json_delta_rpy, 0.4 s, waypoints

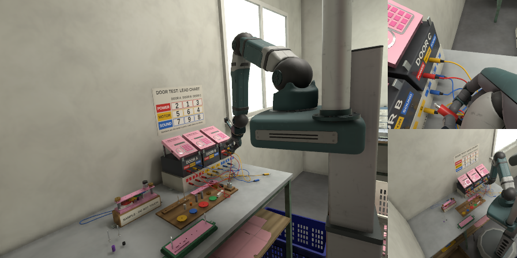R 472 -305 169, 68 21 -70, -24 -84 -48, 0, tips 19 36 106, 19 56 108, 7 45 62. Camera -76 733 527, 58 -79 -18, -81 -57 -10

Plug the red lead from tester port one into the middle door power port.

{"arm": {"position": {"x": 25.9, "y": 65.2, "z": -37.7}, "rotation": {"roll": 6.7, "pitch": 1.6, "yaw": -0.4}, "thumb": {"thumb_x": 0.8, "thumb_y": 9.1, "thumb_z": -4.0}, "index": {"index_x": 2.4, "index_y": -9.0, "index_z": -5.0}, "middle": {"middle_x": 0.0, "middle_y": 0.0, "middle_z": 0.1}}}
